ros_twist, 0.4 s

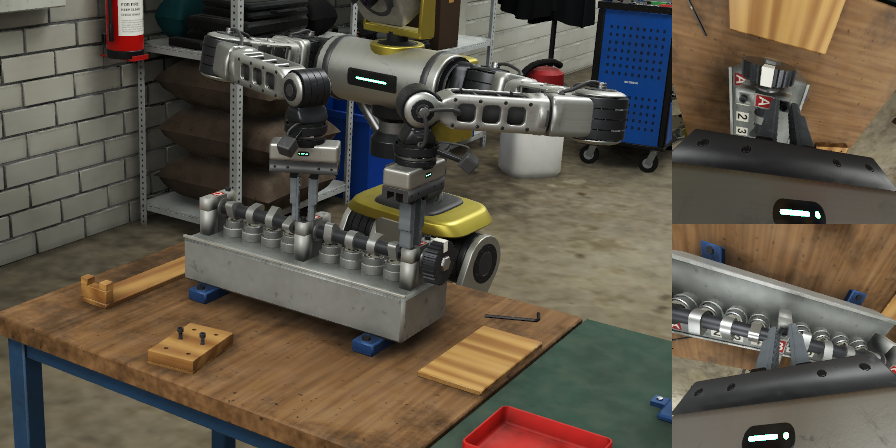R 419 120 182, 0 0 -100, 59 -81 0, 15. L 392 322 183, 0 0 -100, 99 12 0, 15. Base. Camera 1694 1295 738, -72 -62 -31, -66 75 4

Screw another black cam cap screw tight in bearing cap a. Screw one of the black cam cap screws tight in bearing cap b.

right_twist: {linear: {x: 0.001, y: 0.000, z: 0.000}, angular: {x: 0.00, y: 0.01, z: 1.06}}
right_gripper: {position: 0.015}
left_twist: {linear: {x: 0.000, y: 0.000, z: 0.000}, angular: {x: 0.00, y: 0.00, z: 1.08}}
left_gripper: {position: 0.015}
cmd_vel: {linear: {x: 0.000, y: 0.000}, angular: {z: 0.000}}
